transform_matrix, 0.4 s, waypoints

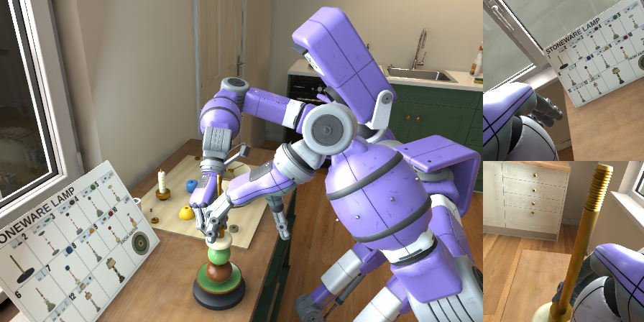R 480 2 201, -22 31 -92, 82 57 0, 19, tips 15 29 124, 24 63 125, 7 64 125, -10 41 57. L 492 230 362, 0 0 -100, -91 42 0, 96, tips 15 12 123, 21 -106 124, 4 -106 125, -13 -107 122. Base. Camera 675 669 722, -31 -84 -44, -94 34 3
right matrix: -0.531 0.819 -0.219 0.480 0.757 0.574 0.312 0.002 0.381 0.000 -0.924 0.201; gripper: 0.019; thumb: 0.015 0.029 0.124; index: 0.024 0.063 0.125; middle: 0.007 0.064 0.125; ring: -0.010 0.041 0.057
left matrix: -0.420 -0.908 0.001 0.492 -0.908 0.420 -0.001 0.230 0.001 -0.001 -1.000 0.362; gripper: 0.096; thumb: 0.015 0.012 0.123; index: 0.021 -0.106 0.124; middle: 0.004 -0.106 0.125; ring: -0.013 -0.107 0.122
base: 0.000 0.000 0.000

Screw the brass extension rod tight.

right matrix: -0.028 1.000 -0.014 0.480 0.923 0.031 0.384 0.002 0.384 -0.003 -0.923 0.201; gripper: 0.004; thumb: 0.017 0.044 0.120; index: 0.023 0.057 0.124; middle: 0.006 0.058 0.123; ring: -0.010 0.042 0.056
left matrix: -0.420 -0.908 0.001 0.493 -0.908 0.420 -0.001 0.230 0.001 -0.001 -1.000 0.362
